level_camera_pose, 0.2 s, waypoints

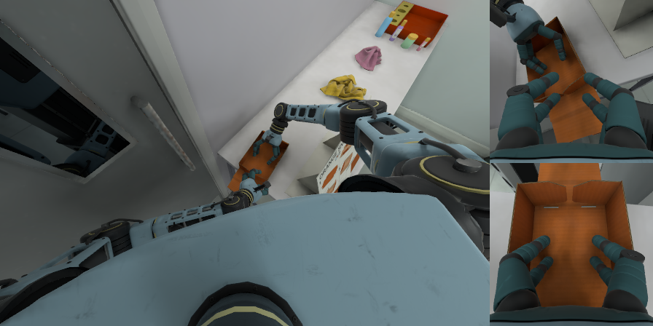R 86 690 342, -35 77 -53, -84 0 55, 59, tips 19 -38 131, 19 37 131, -19 38 130, -19 -38 131. L 56 626 207, 40 66 64, 52 41 -75, 34, tips 18 25 131, 19 -25 131, -19 -26 131, -19 26 131. Base. Head -17 66. Camera 717, 0 91 41, 100 0 0
R522673335465577447416500555059t500500500i500500500m500500500r500500500 L514656302540566564552541425034t500500500i500500500m500500500r500500500 B500500500 E500500

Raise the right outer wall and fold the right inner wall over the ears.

R522675335465577447416500555059m500514500r500495501 L511657299538566564535553423034 E501499
